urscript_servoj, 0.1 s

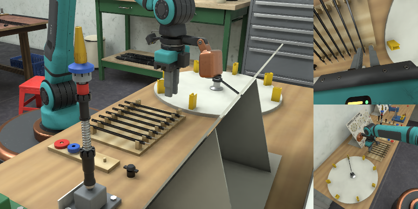R joints 0 11 98 0 70 -14, 756 0 82, 0 0 -100, -24 97 0, 18. Camera 1350 -613 403, -67 63 -39, 68 73 2
servoj([0.0005, 0.1950, 1.7118, 0.0047, 1.2290, -0.2471])
rq_move(213)

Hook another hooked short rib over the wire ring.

servoj([0.0231, 0.2084, 1.7493, 0.0048, 1.1779, -0.3093])
